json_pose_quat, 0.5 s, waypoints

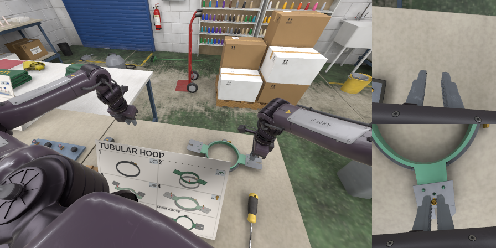R 576 -4 60, 0 0 -100, 97 23 0, 8. L 381 548 125, 24 9 -97, 39 -92 1, 22. Base. Head 34 46. Camera 122 49 628, 57 39 -72, 56 -83 0
{"right": {"position": [0.576, -0.004, 0.060], "rotation": [0.002, 0.621, 0.784, -0.001], "gripper": 0.008}, "left": {"position": [0.381, 0.548, 0.125], "rotation": [0.021, -0.972, -0.197, -0.126], "gripper": 0.022}, "base": [0.000, 0.000, 0.000], "head": [0.599, 0.800]}

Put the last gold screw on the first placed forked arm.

{"right": {"gripper": 0.000}, "left": {"position": [0.281, 0.647, 0.078], "rotation": [0.013, -0.912, -0.409, -0.028]}}
